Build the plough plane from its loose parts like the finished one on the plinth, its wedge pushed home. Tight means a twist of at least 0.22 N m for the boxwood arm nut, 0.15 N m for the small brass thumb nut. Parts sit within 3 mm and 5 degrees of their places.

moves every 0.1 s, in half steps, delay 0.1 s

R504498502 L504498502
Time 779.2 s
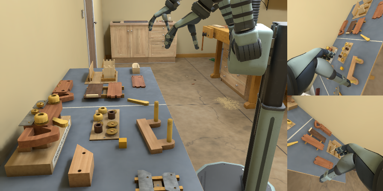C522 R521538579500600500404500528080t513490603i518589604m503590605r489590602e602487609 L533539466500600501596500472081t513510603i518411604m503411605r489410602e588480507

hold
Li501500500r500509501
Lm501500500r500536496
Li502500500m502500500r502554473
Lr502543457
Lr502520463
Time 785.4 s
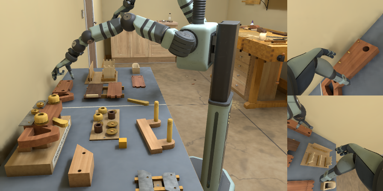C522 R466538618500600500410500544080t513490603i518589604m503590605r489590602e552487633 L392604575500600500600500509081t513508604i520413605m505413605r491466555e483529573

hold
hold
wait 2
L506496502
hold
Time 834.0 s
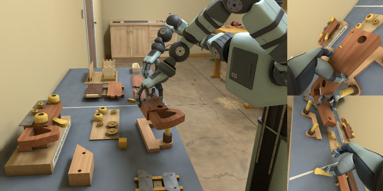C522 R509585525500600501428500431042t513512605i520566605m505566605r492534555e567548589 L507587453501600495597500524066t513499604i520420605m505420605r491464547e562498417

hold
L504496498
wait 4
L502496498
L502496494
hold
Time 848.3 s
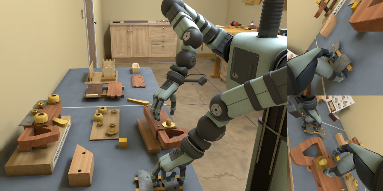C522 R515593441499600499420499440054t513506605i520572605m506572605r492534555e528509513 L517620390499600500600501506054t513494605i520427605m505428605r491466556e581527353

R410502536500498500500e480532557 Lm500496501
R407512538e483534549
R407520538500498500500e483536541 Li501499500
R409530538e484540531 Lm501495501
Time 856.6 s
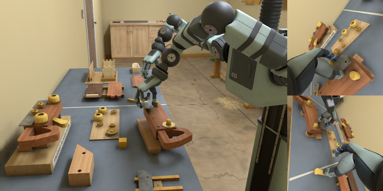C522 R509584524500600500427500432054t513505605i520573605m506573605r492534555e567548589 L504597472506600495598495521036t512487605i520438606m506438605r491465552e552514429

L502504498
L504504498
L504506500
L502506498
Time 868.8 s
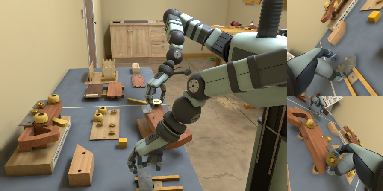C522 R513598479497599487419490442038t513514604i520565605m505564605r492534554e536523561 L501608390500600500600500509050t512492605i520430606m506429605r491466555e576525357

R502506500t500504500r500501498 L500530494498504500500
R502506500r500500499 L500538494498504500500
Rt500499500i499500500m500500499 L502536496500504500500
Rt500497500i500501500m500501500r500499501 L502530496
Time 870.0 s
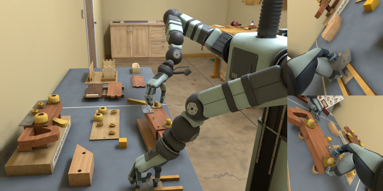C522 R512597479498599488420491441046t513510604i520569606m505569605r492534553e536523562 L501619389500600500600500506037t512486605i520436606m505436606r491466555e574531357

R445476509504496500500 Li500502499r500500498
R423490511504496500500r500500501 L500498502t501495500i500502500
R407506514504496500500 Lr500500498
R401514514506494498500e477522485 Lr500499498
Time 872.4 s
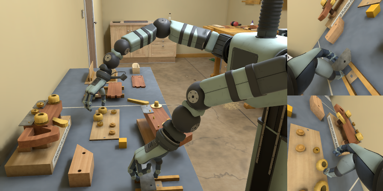C522 R450607488500600500427500431053t513506604i520572605m505572605r492534555e522533543 L501611389500600500600500506036t513486604i520437605m505437605r491465552e576527356

L505430522500498500500
L507444543502496498500
L510460569504496498500
L510474589504494498500
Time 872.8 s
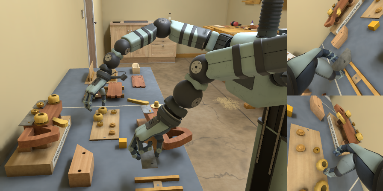C522 R451607488500600500427500431053t513506604i520572605m505572605r492534555e522533543 L502598392500600500600500507036t513486604i520437605m505437605r491465552e578519359

L514484603502494498500
L515486607502494498500
L515488607504494498500e449478571
L515488605506494498500e453484575
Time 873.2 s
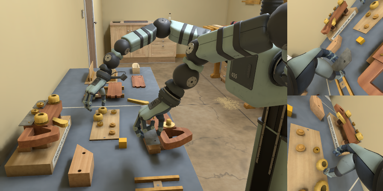C522 R450607488500600500427500431053t513506604i520572605m505572605r492534555e522533543 L505593414502600503599498512036t513486604i520437605m505437605r491465552e569511372

L516494601506494498500e457486579
L514498595504494498500e461490580
L511506577502494498500
L508516557502496500500
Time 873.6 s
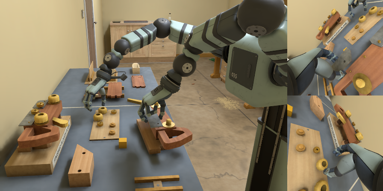C522 R451607488500600500427500431053t513506604i520572605m505572605r492534555e522533543 L508592436503600506599496516036t513486604i520437605m505437605r491465552e560507388

L506518530502498500500
L505514510t499496500i499503500r500500499
L504506500
hold
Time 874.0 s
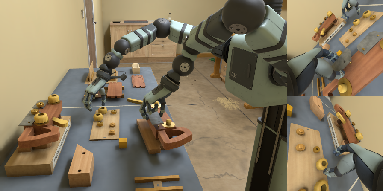C522 R450607488500600500427500431053t513506604i520572605m505572605r492534555e522533543 L509595445504600507598495518036t512486604i520437605m505437605r491465551e556508396

hold
hold
hold
hold
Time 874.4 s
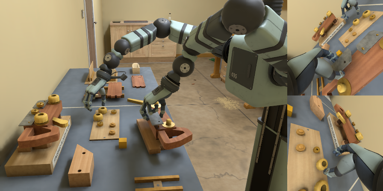C522 R450607488500600500427500431053t513506604i520572605m505572605r492534555e522533543 L509596445503600507598495518036t511486605i520438606m505437605r491465551e556508396

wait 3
L504498496
hold
hold
L502500498
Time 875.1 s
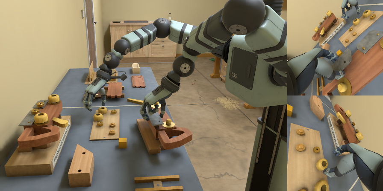C522 R450607488500600500427500431053t513506604i520572605m505572605r492534555e522533543 L509596444503600507598495518036t511486605i520438606m505437605r491465551e556508396

hold
hold
L502502502502498498500t501496500
L500508504
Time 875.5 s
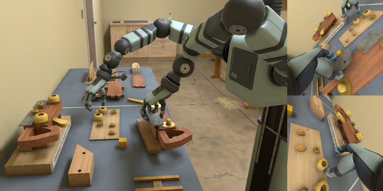C522 R450607488500600500427500431053t513506604i520572605m505572605r492534555e522533543 L509596444504600507598495518036t511486605i520438606m505437605r491465551e556509396

L500510506502498498500
L500508506502498498500
L502506502502498498500
L502504500
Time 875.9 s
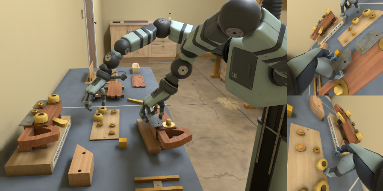C522 R450607488500600500427500431053t513506604i520572605m505572605r492534555e522533543 L508598446505599509598493520036t512486605i520438606m505437605r491465551e555510397

L502504498
L504506498
L504504498
L502502500
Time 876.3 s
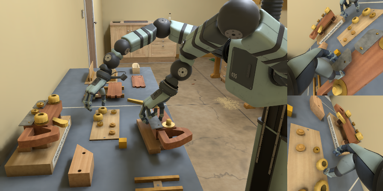C522 R451607488500600500427500431053t513506604i520572605m505572605r492534555e522533543 L509600446506599509598493520036t512486605i520438606m505437605r491465551e554511397

hold
hold
L504498498
hold
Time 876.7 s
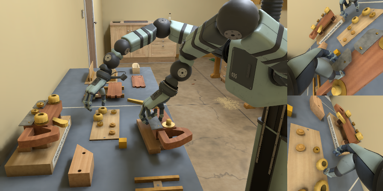C522 R450607488500600500427500431053t513506604i520572605m505572605r492534555e522533543 L509600446506599509598493520036t512486605i520438606m505437605r491465551e554511397

Li500502500
R504506500 L502498498t500499500i500501500m500501500
R504516500500502500500 L502498498500498500500t500501500i500499500m500499500
R506530502
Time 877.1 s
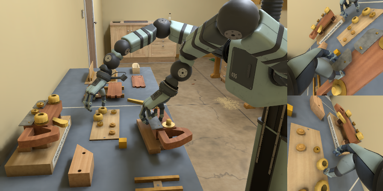C522 R451608488500600500427500431053t513506604i520572605m505572605r492534555e522533543 L509600446506599509598493520037t512487605i520437606m505437605r491465551e554511397

R506538502 Lt500501500i500499500m500499500
R506540502e494528498 L502498500500498500500t500502500i500497500m500498500r500500501
R504534500t500502500i500499500m500498500e494530498 Lt501504500i500494500m500495500r500501503
R504524500t500506500i500495500m500495500 L504490498t501503500
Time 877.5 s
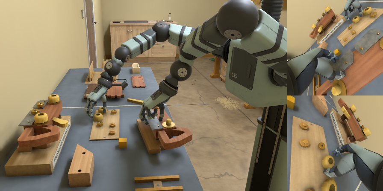C522 R451616489500600500427500432053t513506604i520572605m505572605r492534555e521537543 L509600446506599509597492522040t512488605i520435606m505435605r491465551e554511398

R504514500t500509500i500492500m500492500 L504480496t501501500r500500503
R502504498t500511500i500490500m500490500 L507470490500502500500
R502500498t500510500i500489500m500490500 L509462481500506502500
R504498498502498500500t500504500i500498500m500498500 L516460461500510502500
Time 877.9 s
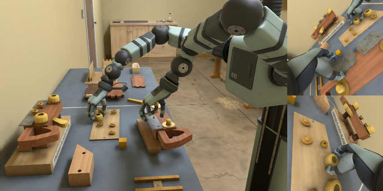C522 R451619489500600500427500432035t513515605i520563606m505563605r492534555e521540543 L509595444506599509598493520046t513490605i520431606m505432605r491466555e556509397

Rt501510498i499497499m500498499r500500498 L526466441498516502500e541492424
R502500498t501517496i499494498m500495498 L531476422498522502500
Rr500500497 L534482408498526504500
Rt501517496i499489498m499490497 L538486404496528504500
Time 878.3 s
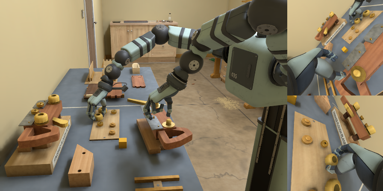C522 R451619489500600500427500431033t513517604i520563605m505562605r492534554e521540542 L514589431505600507600495507046t513490605i520431606m505432605r491466555e565506382

Rr500500498 L538486404496528504500
R504498500r500500498 L538486404496528504500e596548402
Rm500492498r500500498 L538488406496528504500
L533488414496524504500
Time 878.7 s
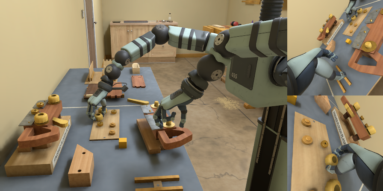C522 R451619489500600501427501431032t513517604i520563605m505562605r492534551e521540542 L521586409502600503599498487046t513490605i520431606m505432605r491466555e585513359

Rr500500498 L529490428496522504500
L521492447498516502500
L514494467498510502500
Rr500501498 L507496486
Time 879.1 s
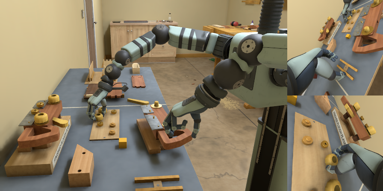C522 R451619489500600501427501431032t513517604i520563605m505562605r492534549e521540542 L526584395500600501596500473046t513490605i520431606m505432605r491466555e602523347

L502498498
hold
hold
Rr499501499
hold
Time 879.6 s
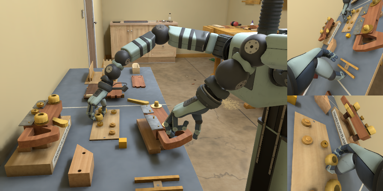C522 R451619489500600501427501431032t513517604i520563605m505562605r492535547e520540542 L526584394500600500596501472046t513490605i520431606m505432605r491466555e604525347

hold
hold
L502498504
hold
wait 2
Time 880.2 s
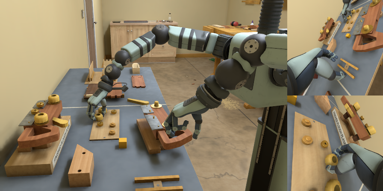C522 R451619489500600501427501431032t513517604i520563605m505562605r491536546e521540542 L526584394500600500596500472046t513490605i520431606m505432605r491466555e604524347

R502490500
R502478500
R506462500
R512450497500498500500
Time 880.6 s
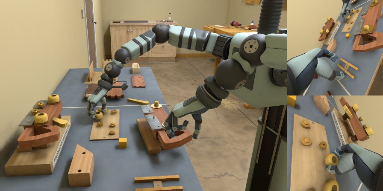C522 R451616489500600501427501431032t513517604i520563605m505562605r491536546e521539543 L526584394500600500596500472046t513490605i520431606m505432605r491466555e604524347

R525446486500496500500
R542448475500494500500
R561454460500490500500
R575462451500488500500
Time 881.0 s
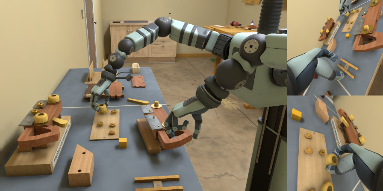C522 R458605484500600501430500429032t513517604i520563605m505562605r491536546e523532545 L526584394500600500596500472046t513490605i520431606m505432605r491466555e604524347

R581466447500488500500
R583468447500488500500e508480502 L502500500
R584468445500486500500
R582470445500486500500
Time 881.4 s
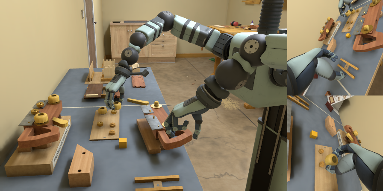C522 R473599474500600501436500423032t513517604i520563605m505562605r491536546e526525546 L526584394500600500596500472046t513490605i520431606m505432605r491466555e604524347

R584472445500486498500
R586476445500486498500
R586478443498486500500
R586482443500486500500
